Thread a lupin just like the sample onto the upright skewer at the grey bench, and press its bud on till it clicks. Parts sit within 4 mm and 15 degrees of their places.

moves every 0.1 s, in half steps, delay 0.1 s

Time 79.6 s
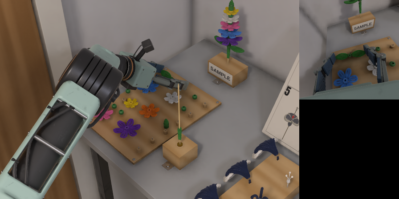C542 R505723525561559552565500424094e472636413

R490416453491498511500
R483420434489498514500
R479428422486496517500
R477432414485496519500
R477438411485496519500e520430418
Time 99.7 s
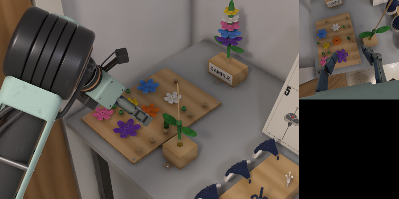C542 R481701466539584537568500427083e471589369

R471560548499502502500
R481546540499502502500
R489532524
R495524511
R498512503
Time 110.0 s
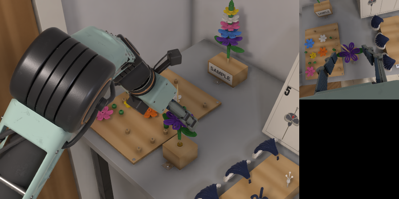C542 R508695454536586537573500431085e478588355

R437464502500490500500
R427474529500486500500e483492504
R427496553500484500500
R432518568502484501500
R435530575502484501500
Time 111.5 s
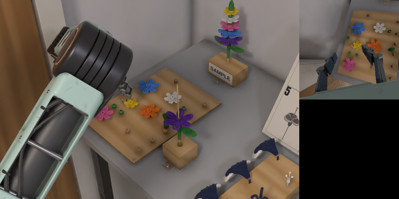C542 R466713499519585550594499465085e479609391

R499518509502498501500
R501506503
hold
R500500500
hold
R500502500500500500460
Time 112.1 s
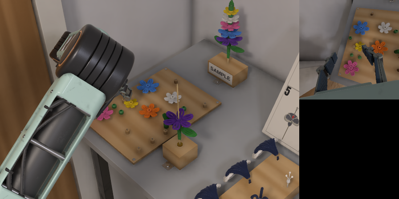C542 R465716501518584551594500466085e479613394

R501504498500500500460
R501504498500500500460
R502504497500500500460
R503512499500500500461
R503526499
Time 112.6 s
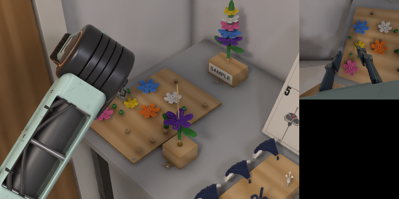C542 R466717500518584551594500466044e479613394

R500532500
R498530499
R500522500
R500514500
R500508500
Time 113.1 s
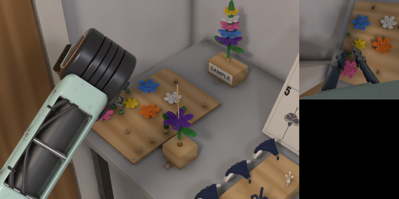C542 R466724500519584551594500466026e480616397

hold
hold
hold
R500500500500500500474
hold
hold
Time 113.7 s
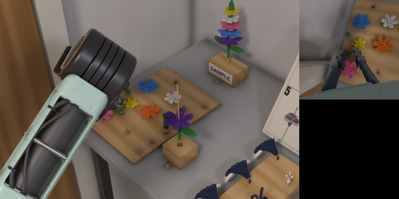C542 R466725500518584551594500466022e480616397

hold
hold
hold
R500492500
R500478500
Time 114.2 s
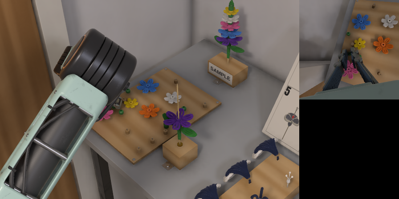C542 R466725500518584551594500466012e480616397

R503460495500502500500
R510440488500506500500
R522424474500508500500e502454456
R533420457500510500500e505448441
R543426445500514500500e502444435
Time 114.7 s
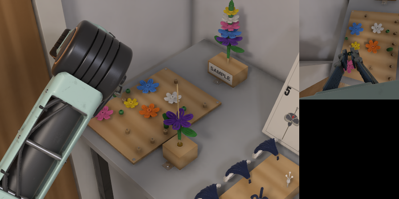C542 R469710496521584550592500462012e479608390

R545432438497516501500
R547434435497516501500
R549436436498516499500
R547434435498518499500
R547434435497518501500
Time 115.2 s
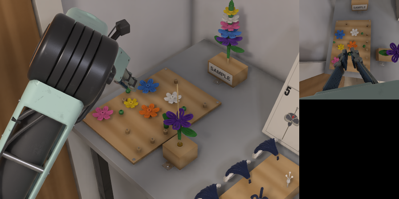C542 R481691479528584547586500449012e477593371

R548434433497518501500
R550436434500518500500e472466429
R551436436500516500500
R554438435497514501500
R556446443497512501500
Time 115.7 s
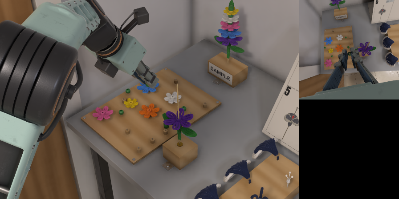C542 R494673461534584542577500436012e469583352

R553464458498510499500
R545480472500508500500
R534490484
R523496491
R509500497498502499500
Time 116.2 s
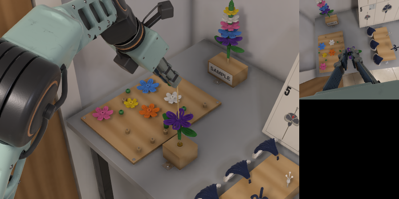C542 R506665452537584539573500431012e466580342

hold
hold
hold
R503500502
R503500507
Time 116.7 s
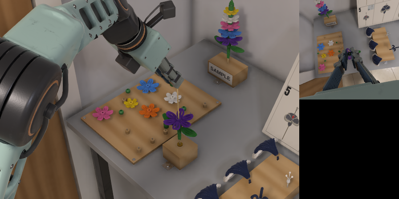C542 R507665452537584538572499431012e466580342

R505502508
R506502509
R505502510
R503500509
R503500509
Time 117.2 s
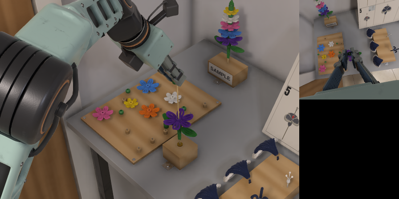C542 R508666454537585538572499431012e469581344

R506500509
R505502508
R502504504
R500506500
R500510500
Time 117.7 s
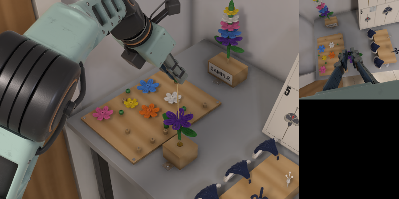C542 R509666456537585538572499431012e470582346

R500510500
R500510500
R498506499
R498504499
hold
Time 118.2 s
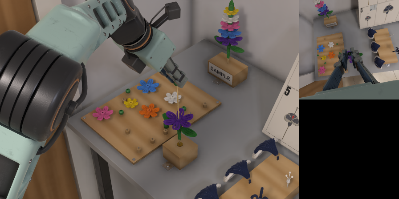C542 R509669456537584538572500431012e471582346

hold
hold
R500516500
R502534501
R502550501
R500558500
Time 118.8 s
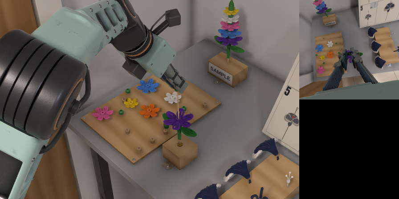C542 R509674456537584538572499431012e471583347

R500562500
R501560498
R501552498
R498542499e517512511
R500528500
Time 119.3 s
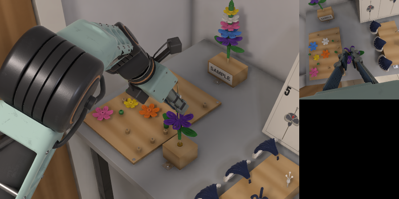C542 R509689456538584538572499431012e475586353

R501516498
hold
hold
hold
R500500500502500501540
R500500500502500501540
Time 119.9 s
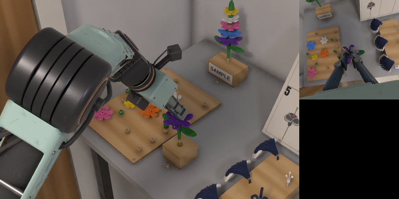C542 R509692456538584538572499431012e477587354

R500500500500500500540
R500500500500500500540
R500500500500500500540
R500500500500500500530
hold
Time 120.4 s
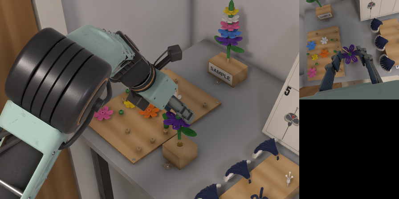C542 R509692456537584539572500431059e477587354

hold
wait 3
R498498499
R488494492
R469486482
R448480492
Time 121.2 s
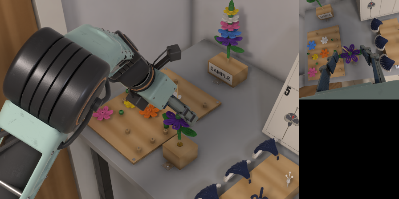C542 R508692455537584539572500431075e476587353

R425480520501502498500
R424494551
R443510577499502497500
R463524593500502500500
R476534599503502499500
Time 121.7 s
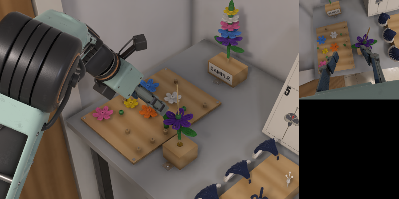C542 R491689464539584539571499430075e470586361

R486536598503504499500e528562592
R491538602e522568591
R498542599504502498500e511570586
R498542599
R501542598504502498500
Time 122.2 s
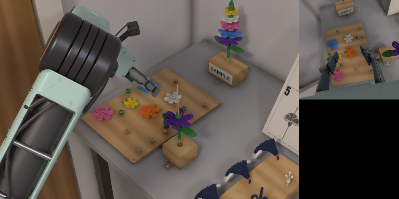C542 R488700491540583538569500427075e477603387

R502544597
R501546587504502498500
R503540569
R505532548
R504526527
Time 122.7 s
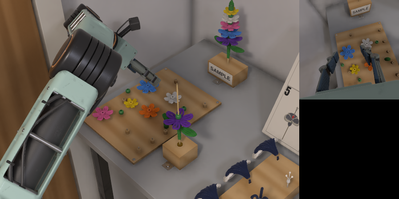C542 R487712514542583537567499426075e473623407

R504518512
hold
hold
hold
hold
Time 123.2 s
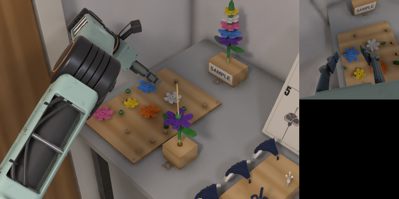C542 R488716518542582538567500426075e472628410

hold
R502498501
hold
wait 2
R501506498
R500512496
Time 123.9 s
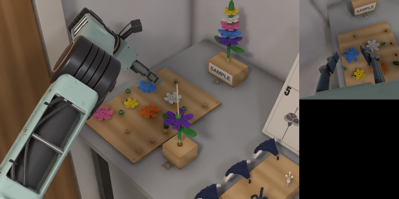C542 R488716518542582539567500426075e472628409

R500520496
R501524498
R500526500
R500522500
R498516499
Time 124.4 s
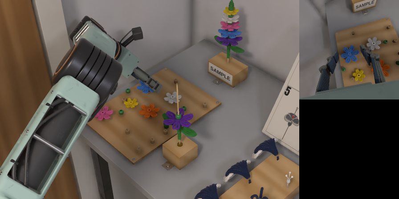C542 R488721517542582539567500426075e472629410

R500510500
R500504500
hold
hold
R500500500500500500480
hold
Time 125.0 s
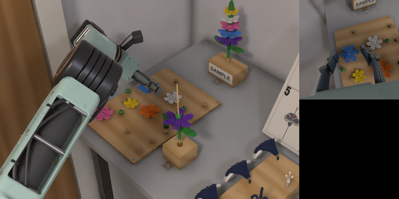C542 R488723517542582539567500426075e472631411

hold
hold
hold
hold
hold
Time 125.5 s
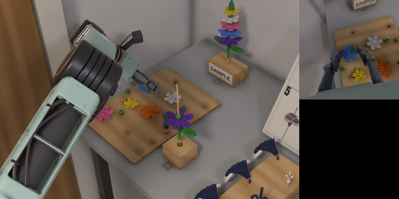C542 R488723517542582539567500426057e472631411

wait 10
R500502500
hold
hold
R500498500
R500494500
R500486500
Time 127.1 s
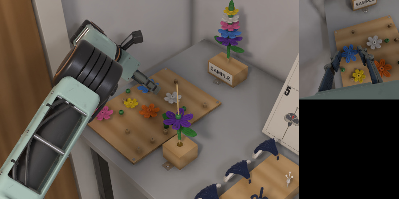C542 R488723517542582539567500426056e472631411

R498474499
R500454488
R502438475500498500500
R504430453
R504432436
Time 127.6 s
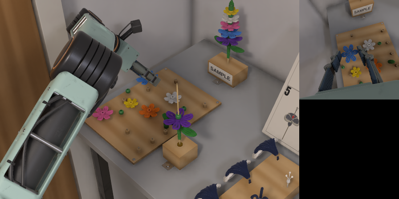C542 R488712513542582539568500427055e473623407

R505438422e519428431
R504446417497498501500
R505450415
R503450414497498501500
R503452414
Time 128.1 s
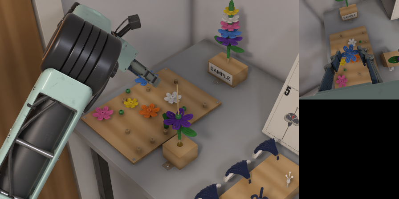C542 R489696492542581540569500428055e476603388

R504452412499498502500
R503450414
R505450415497498501500
R508450417e460450415
R513448418497498501500e451454414
